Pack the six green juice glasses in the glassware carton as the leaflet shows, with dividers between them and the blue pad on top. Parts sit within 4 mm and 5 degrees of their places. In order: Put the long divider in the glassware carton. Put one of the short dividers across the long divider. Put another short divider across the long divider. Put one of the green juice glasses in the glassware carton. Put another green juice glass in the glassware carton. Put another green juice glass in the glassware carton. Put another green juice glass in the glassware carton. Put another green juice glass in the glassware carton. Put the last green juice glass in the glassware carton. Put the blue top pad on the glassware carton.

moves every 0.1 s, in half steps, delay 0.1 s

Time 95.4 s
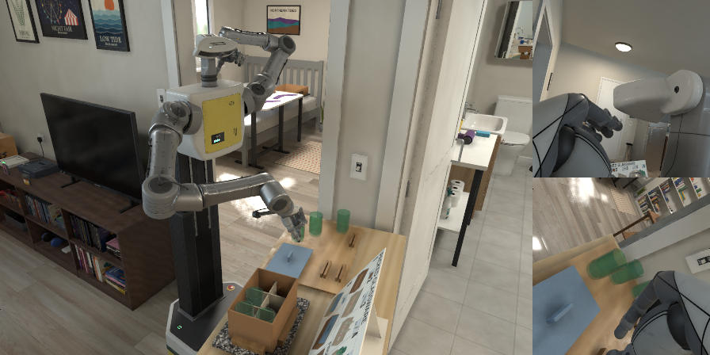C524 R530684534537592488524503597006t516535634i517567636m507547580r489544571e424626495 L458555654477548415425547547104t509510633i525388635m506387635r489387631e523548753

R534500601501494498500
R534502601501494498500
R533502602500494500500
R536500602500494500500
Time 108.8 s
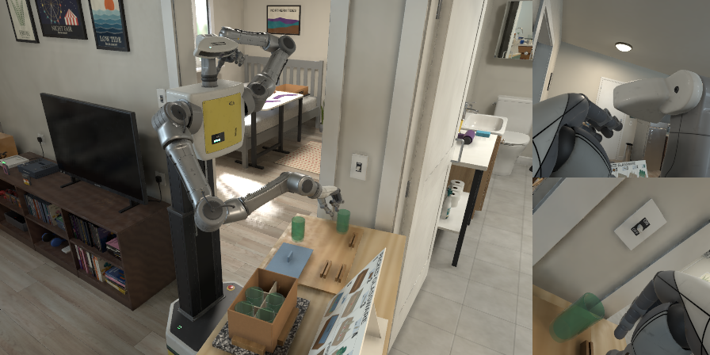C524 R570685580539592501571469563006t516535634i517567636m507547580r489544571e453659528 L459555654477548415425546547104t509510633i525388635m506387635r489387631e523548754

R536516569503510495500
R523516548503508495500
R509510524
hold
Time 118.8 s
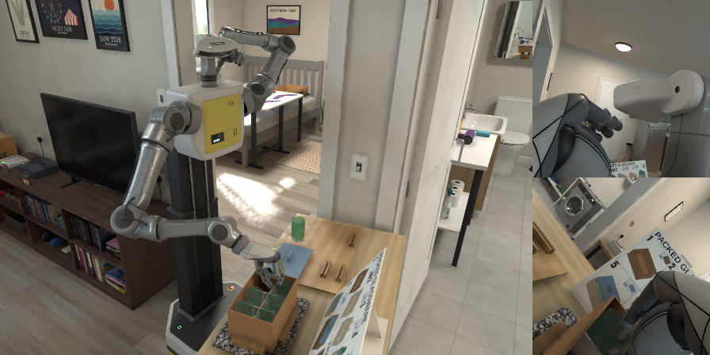C524 R507694482527592472594469487005t516536634i517565636m507548579r489543571e387663523 L458555653477548415425547547104t509510633i525388635m506387635r489387631e523548753

R508462526503498502500
R518472549507494504500t500499500i500501500
R527478578511492509500
R532484597513492510500
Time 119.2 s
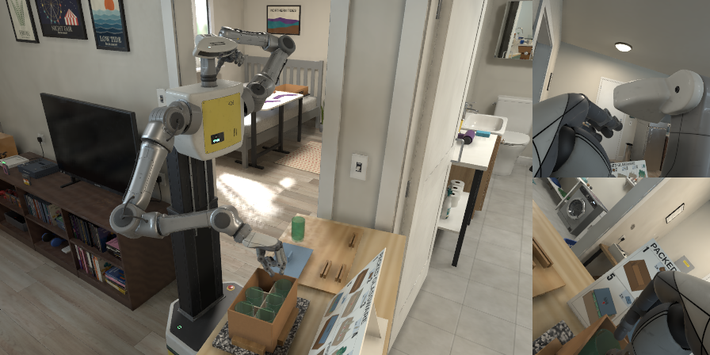C524 R509686488526593475595471488004t516536634i517565636m507547580r489543571e388661521 L458555653477548415425547547104t509510633i525388635m506387635r489387631e523548753

R535488603513492510500
R535492603515492511500
R535494603516490509500
R535496603514490508500
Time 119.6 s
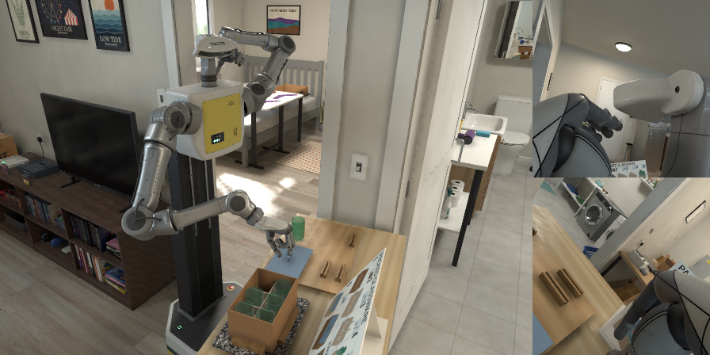C524 R516684510520597486597479491005t516535634i517566636m507547581r489543571e398664521 L458555654477548415425547547104t509510633i525388635m506387635r489387631e523548753

R534498601513492510500
R536498602515492511500
R535500603516490509500
R533500602516490509500
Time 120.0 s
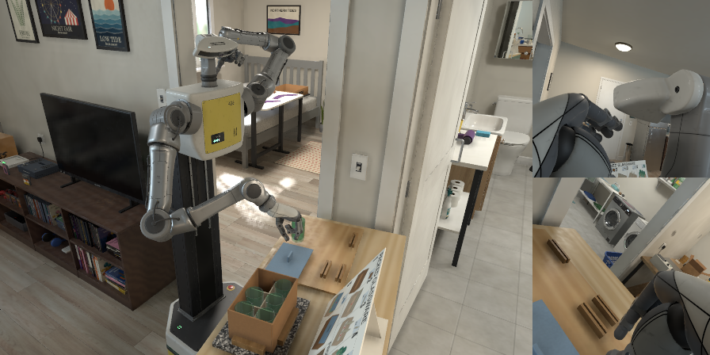C524 R524684533513599497599487496005t516535634i517566636m507547581r489543571e412668524 L458555654477548415425547547104t509510633i525388635m506387635r489387631e523548753

R534502601513492510500e570520536
R536504602513492510500
R535506603516492509500
R534506601514492508500
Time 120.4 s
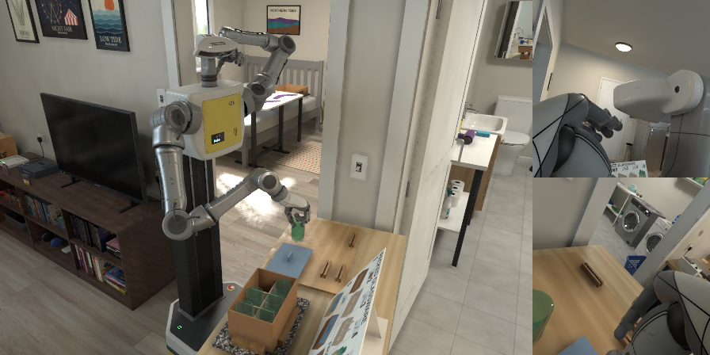C524 R531685553507600506600493501005t516535634i517566636m507547581r489543571e427672532 L458555654477548415425547547104t509510633i525388635m506387635r489387631e523548753

R531510599514490508500
R527514585512492507500
R519518562509494505500
R508512537507496504500
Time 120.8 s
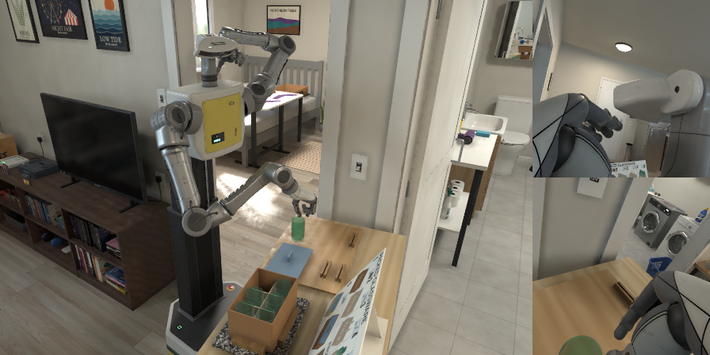C524 R539688578498598518600501507005t516535634i517566636m507547581r489543571e439675541 L459555654477548415425547547104t509510633i525388635m506387635r489387631e523548753

R501504514
hold
hold
hold
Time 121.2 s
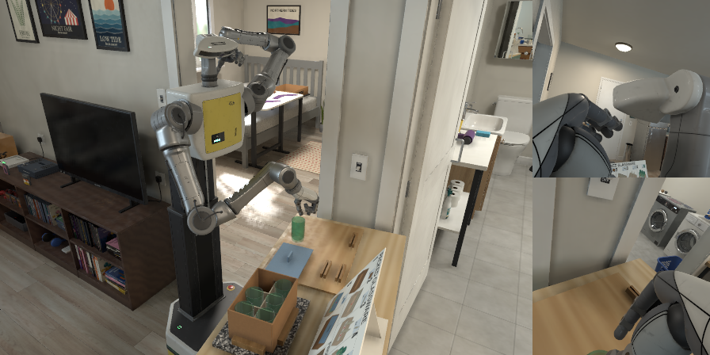C524 R541689583496598521600503509005t516535634i517566636m507547581r489543571e442675543 L459555654477548415425547547104t509510633i525388635m506387635r489387631e523547753

hold
hold
R497500498
hold
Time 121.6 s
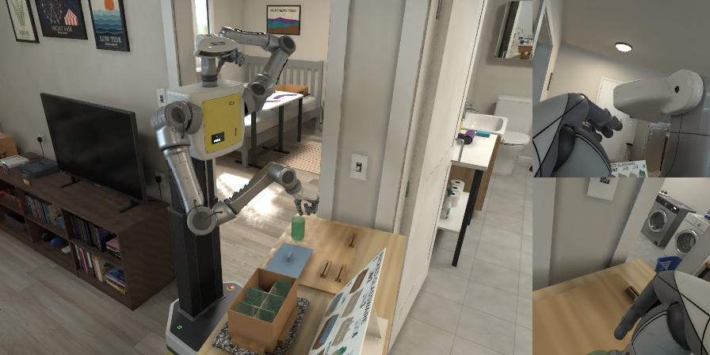C524 R541689583496598521600502509005t516535634i517566636m507547581r489543571e442675543 L459555654477548415425546547104t509510633i525388635m506387635r489387631e523548753

hold
hold
hold
R497516501498502499500
R499534502t500501500i500498500
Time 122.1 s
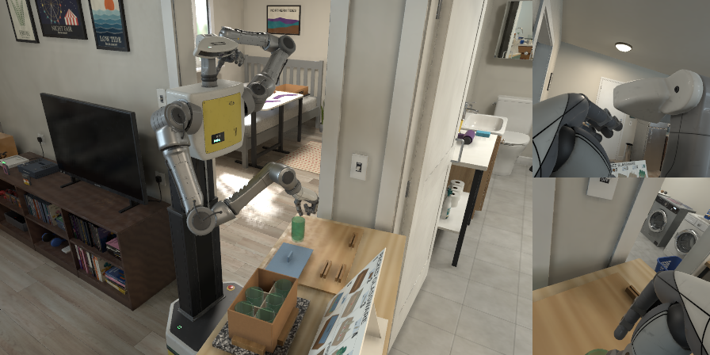C524 R541690582496598521600502509005t516535634i517566636m507547581r489543571e442675543 L459555654477548415425547547104t509510633i525388635m506387635r489387631e523548753

R499538502t501505500i501495500
R497532501501500498500
R496520500i501495500
Rt500504500i500495500
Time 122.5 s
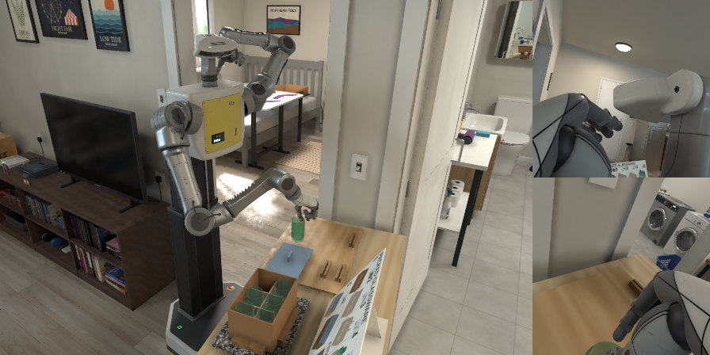C524 R541697583496598520600502508000t517538634i518562636m507547580r489543571e439677545 L459555654477548415425547547104t509510633i525388635m506387635r489387631e523548753

Rt501504500i500495500
Ri500495499
Rt500504499i501494498
Rt501516494i503483493m500500497r500501498
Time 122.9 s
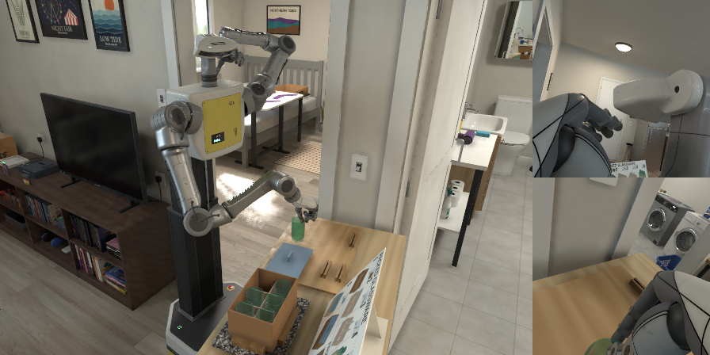C524 R541698583497598520600502508000t517541635i518557636m507547580r489543571e438677545 L459555654477548415425547547104t509510633i525388635m506387635r489387631e523548753

Rt503527487i505473486r500500497
Rt503531485i506470484m500500496r500500497
R497494498t503530485i506469483m500500496r500500497
R494480490500506500500t503530486r500500497
R488466477500512500500t503530486m500500497r500500497
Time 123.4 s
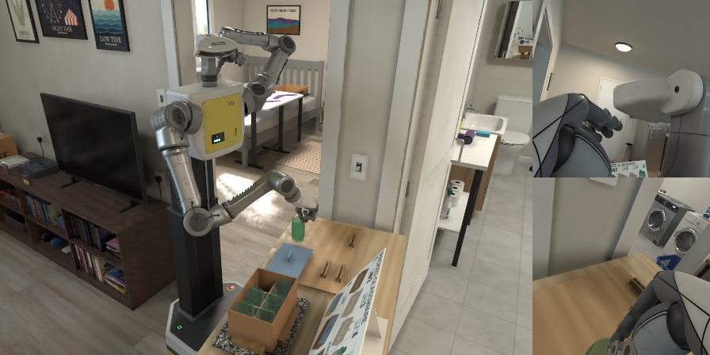C524 R541698582497598520600502508000t517543634i518556635m507547576r489544568e438677545 L459555654477548415425546547104t509510633i525388635m506387635r489387631e523548753

R477458452500520500500t504530486m500500497r500501497
R466452427500528500500t504530485i506470484m500500497r500501497
R459454411500532500500t504530485m500500497r500501497
R457456406500534500500t504530485m500500497r500501497
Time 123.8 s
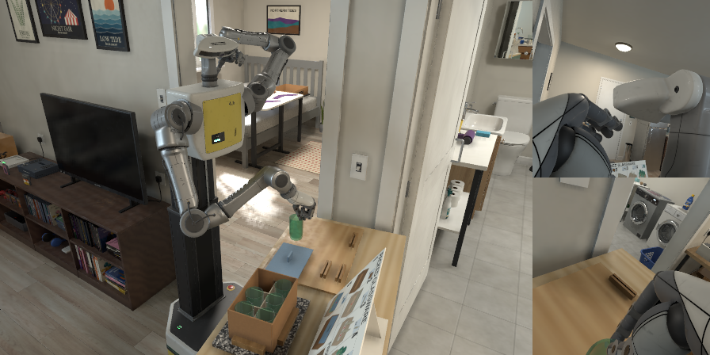C524 R538691575499598521600501496000t517543634i518556635m507547573r489544564e434677543 L459555654477548415425546547104t509510633i525388635m506387635r489387631e523548753

R458458404499534502500t503530485
R458460404499534502500t503530485m500501498r500501498
R458462404499536502500t503530485r500501499
R458464404499536502500t503530485m500501499
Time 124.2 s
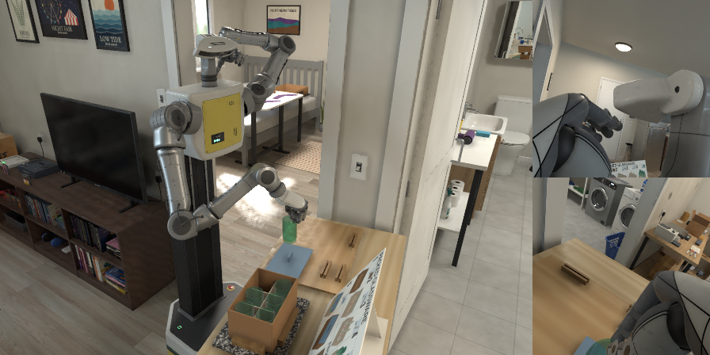C524 R528681552506598520595501468000t517543634i518556635m507547569r489546561e426676538 L459555654477548415425546547104t509510633i525388635m506387635r489387631e523548753

R457466403499534502500t503530485m500501499
R458466402499534502500t503530485
R458466402499536502500t503530485
R458468402500536500500t503530485
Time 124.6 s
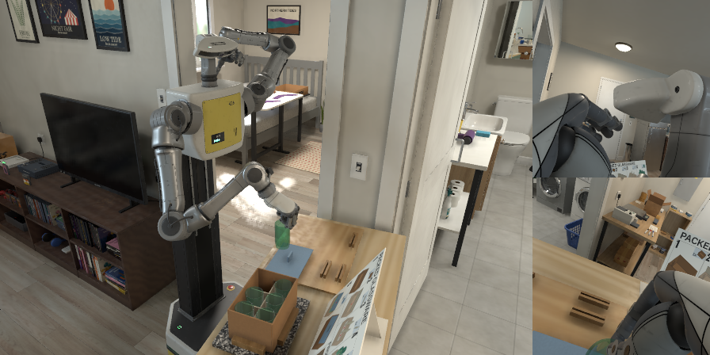C524 R520674530510598518583502444000t517543634i518556635m507549568r489546560e421674533 L459555654477548415425547547104t509510633i525388635m506387635r489387631e523548753

R458470402498536499500t503530485
R455472402497536501500t503530485
R456474401499536502500t503530485
R458476402499536502500t503530485
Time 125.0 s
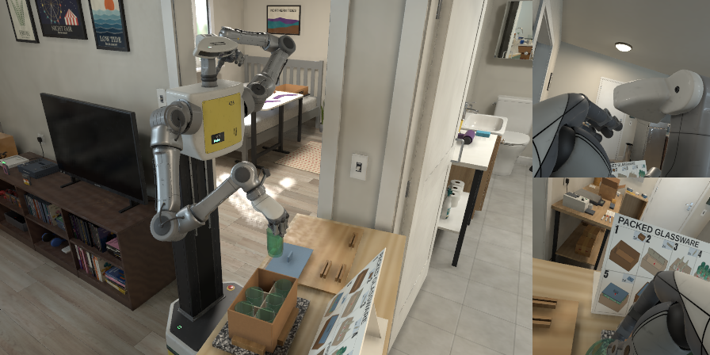C524 R512668512515598516567501426000t517543634i518556635m507549568r489546560e417671529 L458555654477548415425547547104t509510633i525388635m506387635r489387631e523548753

R458482402499534502500t503530485
R459490407499532502500t503530485
R469504429497528501500t503530485
R480514454497520501500t503530485
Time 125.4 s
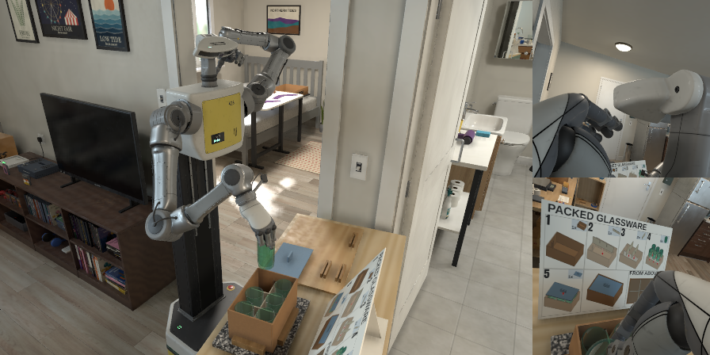C524 R502664487518598511544503410000t517543634i518556635m507549568r489546560e414668524 L458555654477548415425547547104t509510633i525388635m506387635r489387631e523548753

R489510480t503530485e490498497
R496502495498504499500t503530485
Rt503530485
R499498502500500500500t503530485
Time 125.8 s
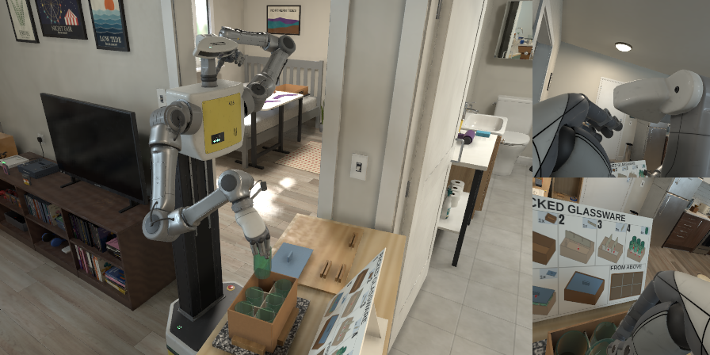C524 R500666481519598509535501406000t517543634i518556635m507549568r489546560e413668524 L458555654477548415425547547104t509510633i525388635m506387635r489387631e523548753

Rt503530485
R497498501t503530485
R498504503502500501500t503530485
R500512504t503530485
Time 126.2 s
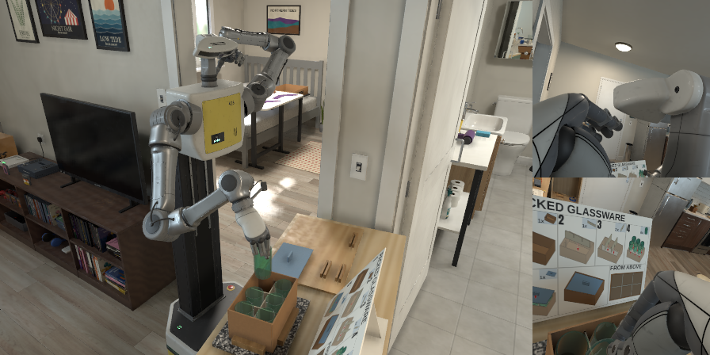C524 R500667481519598509535502406000t517543634i518556635m507549568r489546560e413668524 L458555654477548415425547547104t509510633i525388635m506387635r489387631e523548753

R500520504502500501500t503530485
R499528502t503530485
R497540501t503530485
R497550501t503530485
